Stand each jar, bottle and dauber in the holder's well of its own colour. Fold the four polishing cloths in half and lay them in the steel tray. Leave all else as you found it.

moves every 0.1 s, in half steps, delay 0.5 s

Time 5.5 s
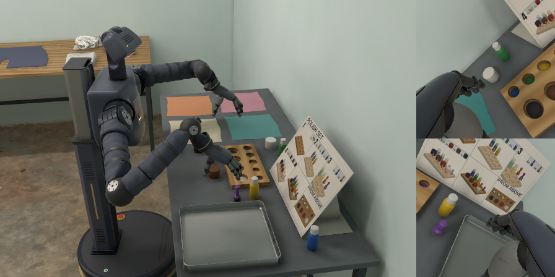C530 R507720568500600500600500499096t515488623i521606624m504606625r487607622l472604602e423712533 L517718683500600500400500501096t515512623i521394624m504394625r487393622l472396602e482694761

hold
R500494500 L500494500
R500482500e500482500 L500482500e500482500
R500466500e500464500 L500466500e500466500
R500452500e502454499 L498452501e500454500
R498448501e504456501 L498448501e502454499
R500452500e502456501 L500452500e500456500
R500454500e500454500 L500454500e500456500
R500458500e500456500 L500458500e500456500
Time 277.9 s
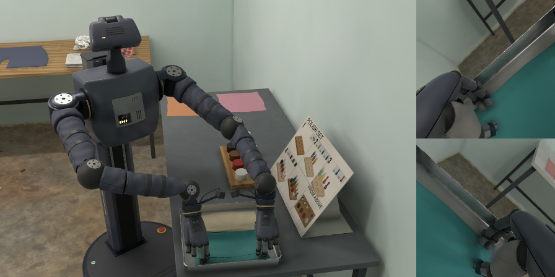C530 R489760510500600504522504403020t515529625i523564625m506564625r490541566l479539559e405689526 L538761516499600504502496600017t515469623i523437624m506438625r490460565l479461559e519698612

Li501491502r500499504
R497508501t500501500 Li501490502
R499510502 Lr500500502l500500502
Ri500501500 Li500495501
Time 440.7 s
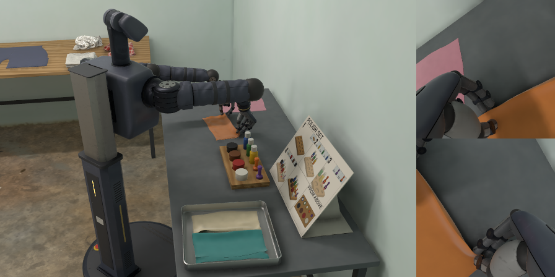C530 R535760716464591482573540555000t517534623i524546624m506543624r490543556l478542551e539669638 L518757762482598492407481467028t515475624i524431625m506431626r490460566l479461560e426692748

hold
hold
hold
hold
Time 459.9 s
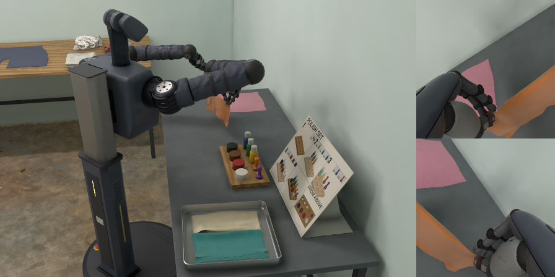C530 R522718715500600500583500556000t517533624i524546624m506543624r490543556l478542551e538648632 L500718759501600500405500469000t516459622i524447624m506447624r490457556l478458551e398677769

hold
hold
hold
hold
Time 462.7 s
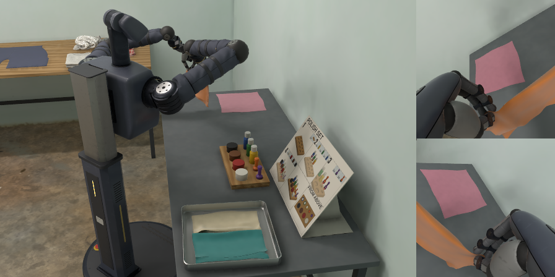C530 R494701741500600500578500562000t517533624i524546624m506543624r490543556l478542551e523637662 L469701783500600500407500462000t516459622i524447624m506447624r490457556l478458551e368669774

R451496525 L448494525
R449496527500498500500 L448496525
R451496525 L449498524499498502500
R456498522502498501500 L454498520
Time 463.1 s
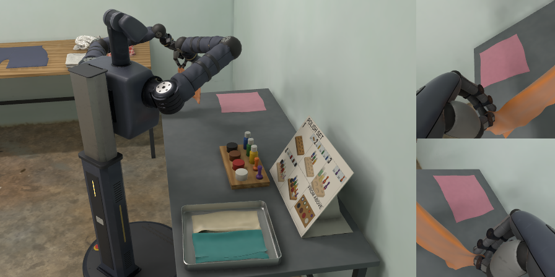C530 R484700747500600500577500563000t517533624i524546624m506543624r490543556l478542551e517636670 L458700788500600500408500461000t516459622i524447624m506447624r490457556l478458551e358669774

R464500518 L462498516
R473500512500498500500 L471500511
R484500508e481494511 L482500507
R492500504 L492498504
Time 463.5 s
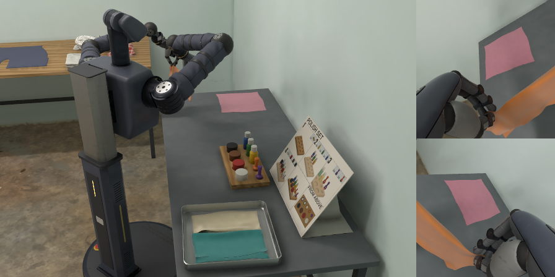C530 R473699752500600500577500564000t517533624i524546624m506543624r490543556l478542551e509636678 L447699794500600500409500459000t516459622i524447624m506447624r490457556l478458551e348670772

hold
hold
hold
hold
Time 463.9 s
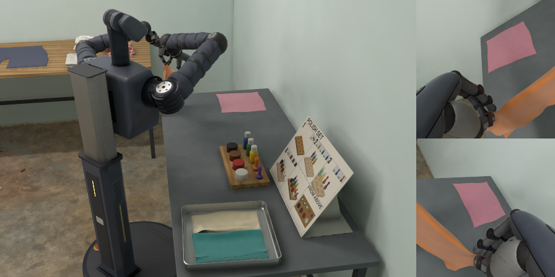C530 R467699755500600500576500565000t517533624i524546624m506543624r490543556l478542551e504636682 L441699796499600500409499459000t516459622i524447624m506447624r490457556l478458551e343670770

hold
hold
B500500497
B500500492
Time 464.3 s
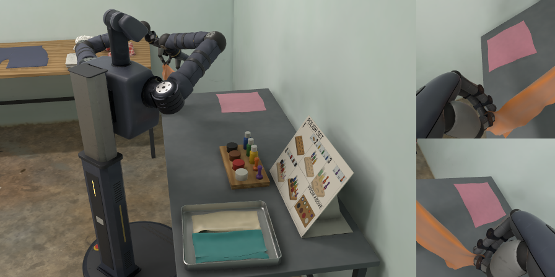C530 R466699755500600500576500565000t517533624i524546624m506543624r490543556l478542551e504636682 L440699797499600500409499459000t516459622i524447624m506447624r490457556l478458551e343670770

B500500485
B500500479
B500500474
L501500498 B500500469
R501500498 L501500498 B500500464
B500500459
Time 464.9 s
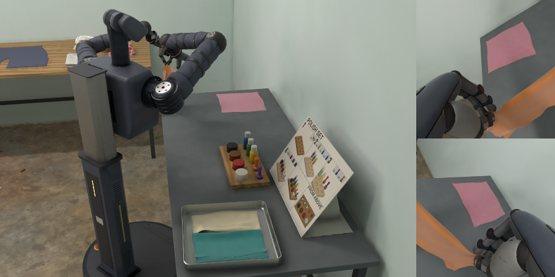C530 R469699754500600500577500564000t517533624i524546624m506543624r490543556l478542551e504636680 L443699796499600500408499461000t516459622i524447624m506447624r490457556l478458551e346670771

B500500454
B500500449
R501498498 B500500444
L501500498 B500500440
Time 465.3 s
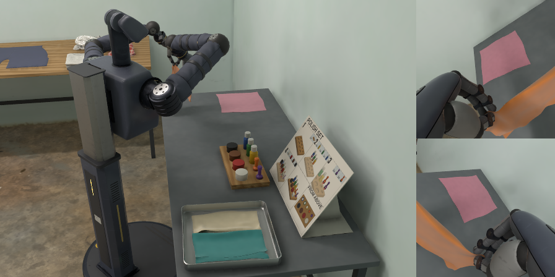C530 R478699748500600500583500556000t517533624i524546624m506543624r490543556l478542551e507636671 L457699792499600500405499469000t516459622i524447624m506447624r490457556l478458551e357670776

B500500436
R501500498 B500500433
L501498498 B500500429
R500500498 B500500426
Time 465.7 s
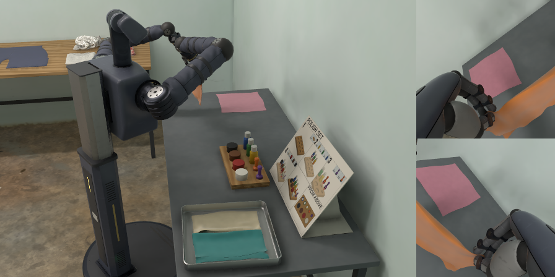C530 R493699735500600500590500543000t517533624i524545624m506543624r490543556l478542551e511636655 L479699782499600500401499484000t516459622i524447624m506447624r490457556l478458551e378670781

L502498498m500507497 B500500423
B500500421
B500500418
B500500416
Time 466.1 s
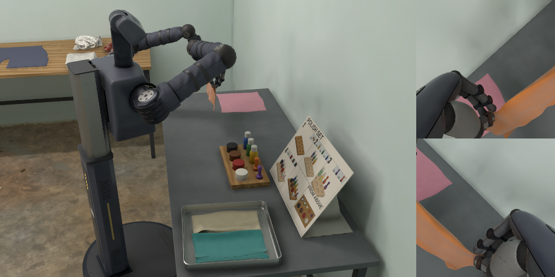C530 R510699716500600500597500525000t517533624i524545624m506543624r490543556l478542551e511636633 L505699764499600500400499504000t516459622i524447624m506447624r490457556l478458551e406670783

B500500414
B500500413
B500500413
B500500413
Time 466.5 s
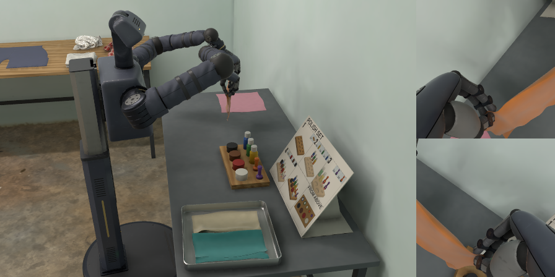C530 R524699689500600500600500501000t517533624i524545624m506543624r490543556l478542551e506636609 L531699737499600500404499527000t516459622i524447624m507447624r490457556l478458551e439670779

B500500412
B500500412
B500500413
B500500414
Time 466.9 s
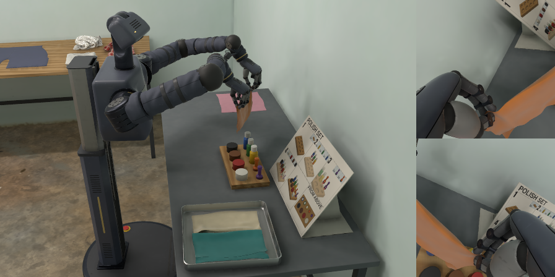C530 R532699656500600500597500476000t517534624i524545624m506543624r490543556l478542551e493636584 L550699701499600500414499551000t516459622i524447624m507447624r490457556l478458551e472670765

B500500416
B500500418
B500500420
B500500422
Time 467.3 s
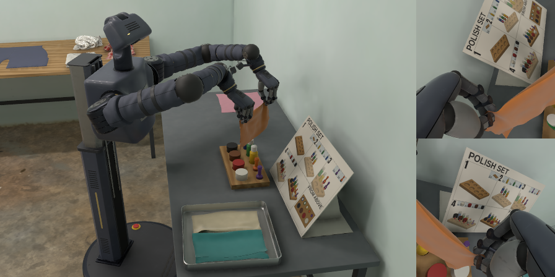C530 R531699623500600500588500452000t517534624i524546624m506544624r490543556l478542551e475636562 L560699661499600501430499571000t516459622i524447624m507447624r490457556l478458551e501670743

B500500425
B500500428
B500500432
L499500502 B500500436
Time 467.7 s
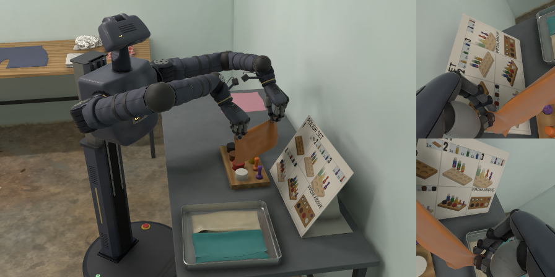C530 R522699592500600500573500432000t517534623i524546624m506544624r490543556l478542551e453636547 L560699623499600501449499586000t516459622i524447624m507447624r490457556l478458551e523670716

B500500440
B500500444
B500500448
B500500453
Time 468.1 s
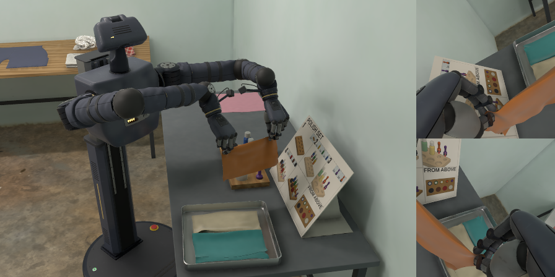C530 R508699568500600500557500418000t517534623i524546624m506544624r490543556l478542551e431636539 L552699589500600501469499595000t516459622i524447624m507447624r490457556l478458551e536670689

L501498503 B500500458
B500500464
R501500503 B500500469
L499500502 B500500474
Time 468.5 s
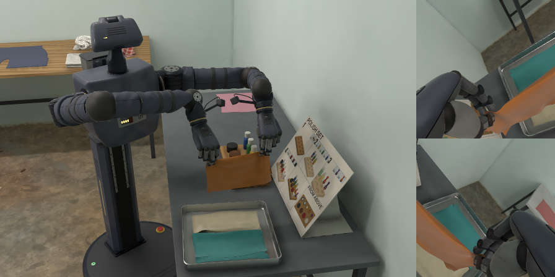C530 R494699551500600500542500409000t517534623i524546624m506544624r490543556l478542551e413636535 L541699565500600501485499599000t516459622i524447624m507447624r490457556l478458551e542670666

B500500479
B500500485
R501498502 L501500502 B500500491
hold
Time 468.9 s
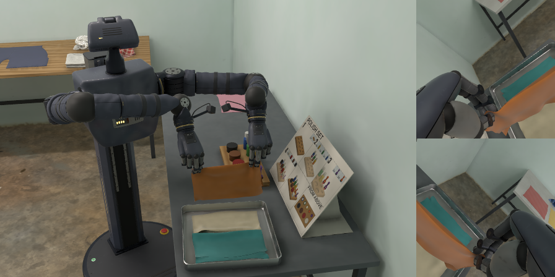C530 R483699542500600500532500405000t517534623i524546624m506544624r490543556l478542551e401636535 L531699550500600501497499600000t515459622i524447624m507447624r490457556l478458551e543670651

hold
R500500500
hold
hold
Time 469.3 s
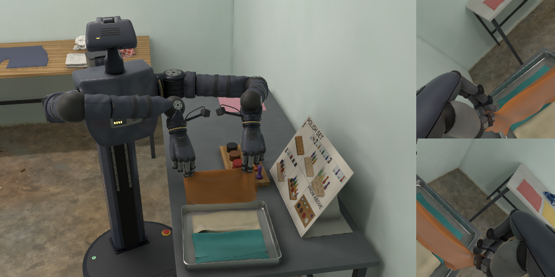C530 R478699538500600500527500404000t517534623i524546624m506544624r490543556l478542551e396636535 L527699544500600501501499600000t515459622i524447624m507447624r490457556l478458551e544670644

hold
hold
hold
hold
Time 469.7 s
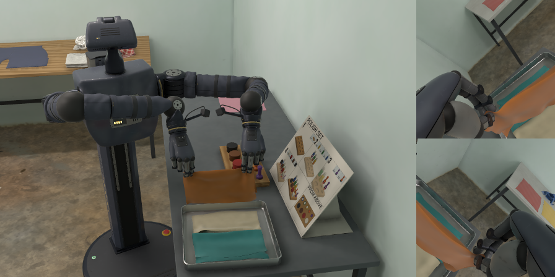C530 R478699538500600500527500404000t517534623i524546624m506544624r490543556l478542551e396636535 L527699545500600501501499600000t515459622i524447624m507447624r490457556l478458551e544670644

hold
hold
hold
hold
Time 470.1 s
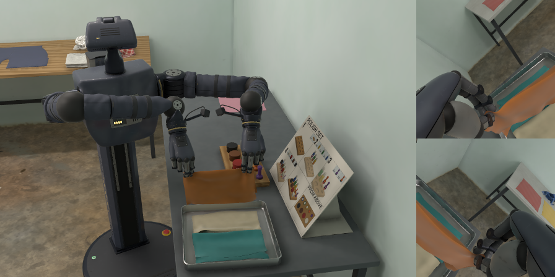C530 R478699538500600500527500404000t517534623i524546624m506544624r490543556l478542551e396636535 L527699545500600501501499600000t515459622i524447624m507447624r490457556l478458551e544670644

R502504498 L503506497
R505512495500502500500 L506512493500502500500
R510520492 L509520488
R512526490500504500500 L512526484500502500500
R513532488 L514534483498502500500
R513536487500504500500 L516536485498502500500
